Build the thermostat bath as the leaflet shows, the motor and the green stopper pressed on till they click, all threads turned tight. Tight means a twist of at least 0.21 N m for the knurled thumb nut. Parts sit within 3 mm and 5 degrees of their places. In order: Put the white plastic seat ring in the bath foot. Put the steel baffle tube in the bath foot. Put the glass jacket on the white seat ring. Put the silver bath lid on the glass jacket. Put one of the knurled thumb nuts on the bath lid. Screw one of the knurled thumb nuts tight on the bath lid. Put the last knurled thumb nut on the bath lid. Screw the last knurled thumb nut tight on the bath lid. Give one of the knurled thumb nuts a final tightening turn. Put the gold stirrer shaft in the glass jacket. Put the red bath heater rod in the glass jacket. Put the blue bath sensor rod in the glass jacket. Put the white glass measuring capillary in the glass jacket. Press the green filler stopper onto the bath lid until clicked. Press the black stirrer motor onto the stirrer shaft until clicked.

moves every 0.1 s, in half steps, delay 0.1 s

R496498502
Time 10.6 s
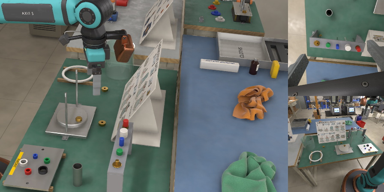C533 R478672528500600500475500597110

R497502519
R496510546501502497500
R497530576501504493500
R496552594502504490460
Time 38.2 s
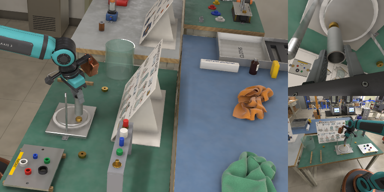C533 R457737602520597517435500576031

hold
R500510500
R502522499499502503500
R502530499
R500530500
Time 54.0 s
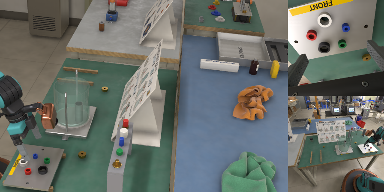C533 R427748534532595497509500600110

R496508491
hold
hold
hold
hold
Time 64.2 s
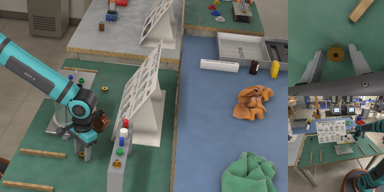C533 R466768554499600500429500571047

R498498501500500500470
hold
hold
hold
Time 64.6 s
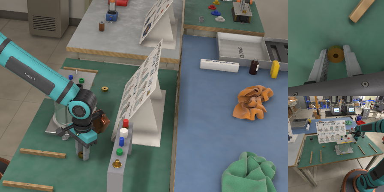C533 R466768555499600500429500571028

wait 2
R502474504499490498500
R508446507499478498500
R521418521500458500500
R533404535500442500500
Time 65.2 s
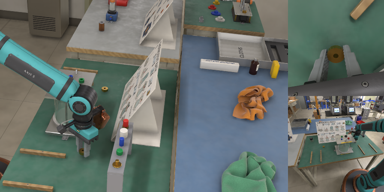C533 R468761556500600500421500562028

R546402549501430502500
R550406557500422500500
R547412560500418500500
R540414561500416500500
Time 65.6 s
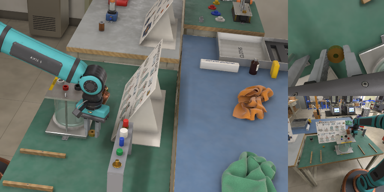C533 R476746564500600499404500527028

R525412557501416502500
R509410553501418502500
R483412545500418500500
R459414536502418499500
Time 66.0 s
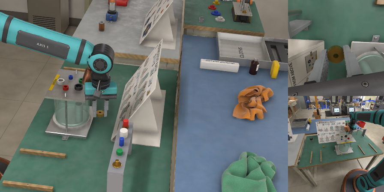C533 R480729574500600499405500469028

R435420527502416499500
R420426518500416500500
R408432515500416500500
R400436516498418501500
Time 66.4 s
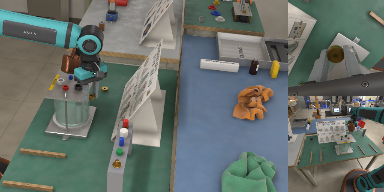C533 R467716579501600500433500426028

R397442524499424503500
R400450532499430503500
R422474535501444502500
R444496532500460500500
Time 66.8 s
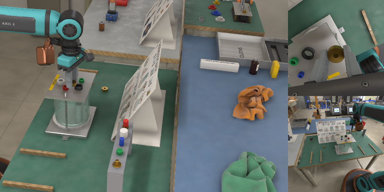C533 R452707583501600499467500406028

R470508522500478500500
hold
hold
hold
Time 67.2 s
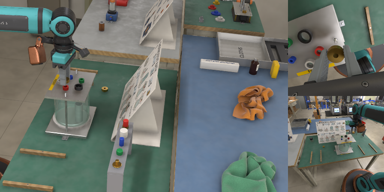C533 R447708587501600499480500402028

R499520498
R497542499503500501500
R497554499
R498548501
R498536501
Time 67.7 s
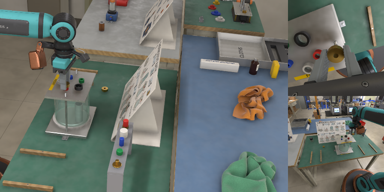C533 R447714587500600500480500402028

R497528499
R497522499
R497520499
R498514501
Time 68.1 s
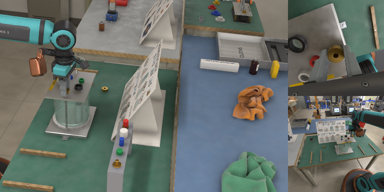C533 R447720587500600501480501402028

hold
hold
R500502500500546500500
R500502500500592500500
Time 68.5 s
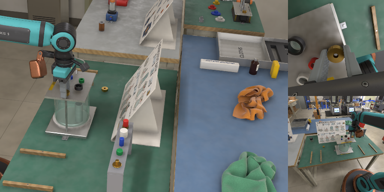C533 R447722587500600500480500402027

R500502500500624500500
R500502500500632500500
R500502500500634500500
R500502500500634500500
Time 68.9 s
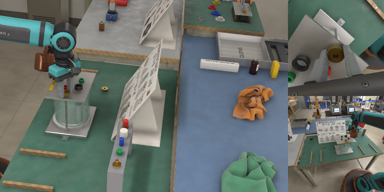C533 R447722587500600500426500433027

R500502500502634499500
R500502500502634499500
R500502500500636500500
R502502499500636500500
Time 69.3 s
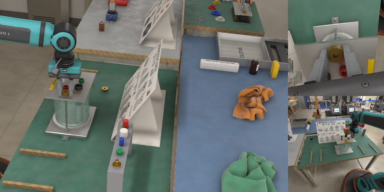C533 R447722587500600500402500518027

R502502499499634498500
R502502499499634498500
R502502499499634498500
R501502497499634498500
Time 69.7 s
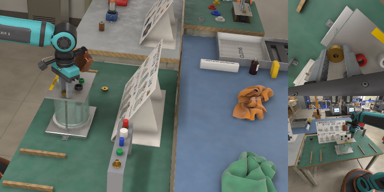C533 R447722587500600500446500584027

R501502497499634498500
R501502497499634498500
R499502498499636498500
R499502498499636498500
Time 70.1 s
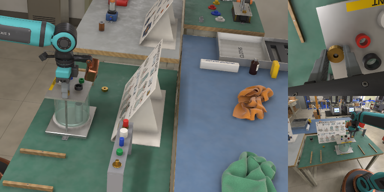C533 R447722587500600500525500597027

R499502498498636501500
R499502498498634501500
R499502498500634500500
R499502498500634500500
